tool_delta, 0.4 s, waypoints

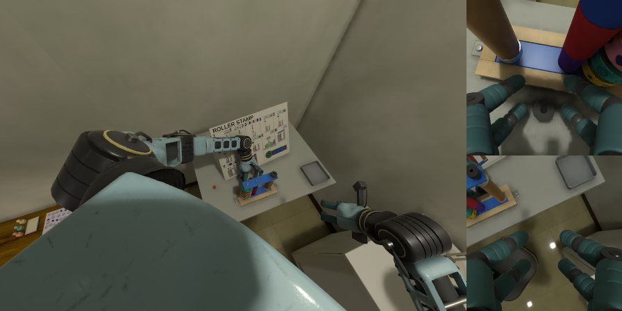R 312 504 116, 3 91 42, 100 0 -8, 32, tips 19 -24 131, 19 24 131, -19 24 131, -19 -24 131. L 101 751 317, 28 83 -48, -86 0 -51, 40, tips 19 28 131, 19 -28 131, -19 -28 131, -19 28 131. Base. Head 39 58. Camera 787, 0 85 53, 100 0 0

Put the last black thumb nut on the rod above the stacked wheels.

R500500500500500500501t500499500m500500500r500500499 L495500508500499500494t500495500i500505500m500505500r500495500 B500500500 E499500
